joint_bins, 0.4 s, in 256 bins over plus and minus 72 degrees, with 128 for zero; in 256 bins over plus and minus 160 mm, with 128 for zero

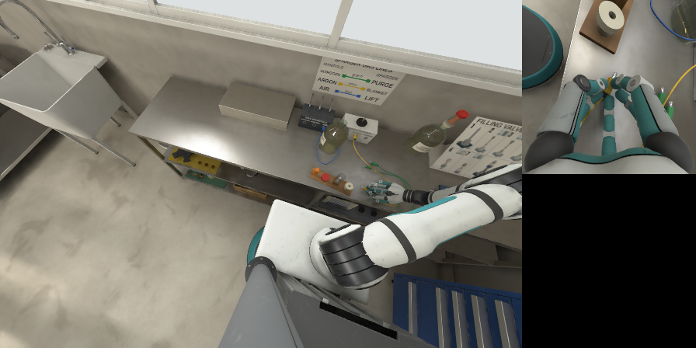R joints 49 68 87 -137 -62 132, 471 -247 23, 21 68 -71, 85 -48 -22, 19, tips 0 -16 147, 17 -5 147, 11 15 147, -10 14 147, -17 -6 147. Torso joints 806. Base. Camera -2 204 909, 38 13 -92, 33 -94 0

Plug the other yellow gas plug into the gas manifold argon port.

128 128 128 128 128 128 20 128 128 127 128 128 127 127 127 127 128 128 128 129 129 127 128 128 128 128
